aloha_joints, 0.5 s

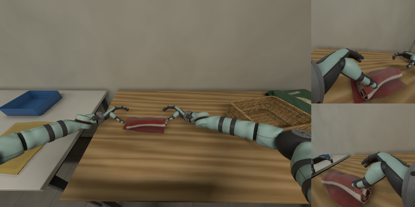R joints 71 53 -80 84 37 12 99, 610 -60 97, -2 89 -45, 98 12 18, 58, tips 13 4 105, 18 75 106, 3 75 106. L joints 62 65 -72 82 4 26 122, 603 180 97, -1 -89 -45, -98 10 -19, 76, tips 13 5 105, 18 -83 105, 3 -83 106. Torso joints 211. Base. Head 0 30. Camera 172 0 543, 77 0 -64, 0 -100 0
[1.077, 1.137, -1.255, 1.431, 0.074, 0.461, 2.121, 0.94, 0.013, 0.005, 0.105, 0.018, -0.083, 0.105, 0.003, -0.083, 0.106, 1.242, 0.930, -1.402, 1.464, 0.653, 0.204, 1.729, 0.72, 0.013, 0.004, 0.105, 0.018, 0.075, 0.106, 0.003, 0.075, 0.106, 0.211, 0.000, 0.000, 0.000, -0.001, 0.523]

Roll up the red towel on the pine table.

[1.040, 1.088, -1.228, 1.408, 0.079, 0.448, 2.079, 1.00, 0.013, 0.010, 0.104, 0.018, -0.088, 0.104, 0.003, -0.089, 0.106, 1.191, 0.882, -1.361, 1.426, 0.639, 0.211, 1.682, 0.92, 0.012, -0.004, 0.105, 0.018, 0.082, 0.106, 0.003, 0.083, 0.106, 0.211, 0.000, 0.000, 0.000, -0.001, 0.525]
